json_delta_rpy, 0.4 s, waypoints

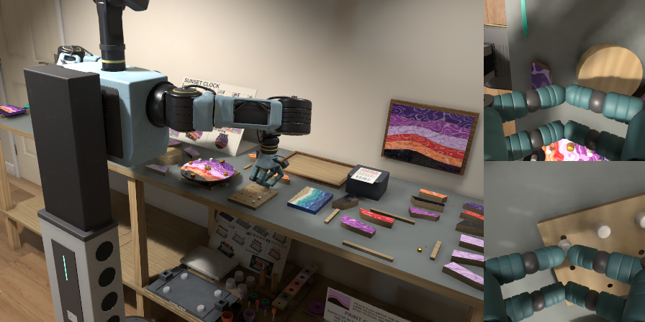R 457 -260 23, 0 0 -100, -97 24 0, 1, tips 19 -7 109, 19 10 110, -19 6 108, -19 -6 108. L 387 209 118, 0 0 -100, 99 10 0, 0, tips 19 7 109, 19 -6 108, -19 -6 108, -19 7 108. Base. Camera -676 -919 649, 77 52 -38, 57 -82 4

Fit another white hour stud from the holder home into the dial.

{"right": {"position": {"x": 6.3, "y": 70.5, "z": 26.4}, "rotation": {"roll": 0.0, "pitch": 0.0, "yaw": 20.4}, "grip": 0.00, "thumb": {"thumb_x": 0.0, "thumb_y": 4.0, "thumb_z": -2.7}, "index": {"index_x": 0.0, "index_y": -7.7, "index_z": -5.4}, "middle": {"middle_x": 0.0, "middle_y": -3.6, "middle_z": -2.7}, "ring": {"ring_x": 0.0, "ring_y": 3.8, "ring_z": -2.6}}, "left": {"position": {"x": -26.2, "y": -84.2, "z": -29.7}, "rotation": {"roll": -0.2, "pitch": -0.1, "yaw": 18.3}, "thumb": {"thumb_x": 0.0, "thumb_y": -0.5, "thumb_z": -1.0}, "index": {"index_x": 0.0, "index_y": 1.3, "index_z": -1.7}, "middle": {"middle_x": 0.0, "middle_y": 1.7, "middle_z": -0.4}, "ring": {"ring_x": 0.0, "ring_y": -1.6, "ring_z": -1.1}}, "base": {"forward": 0.0, "left": -0.1, "turn_left": 0.0}}
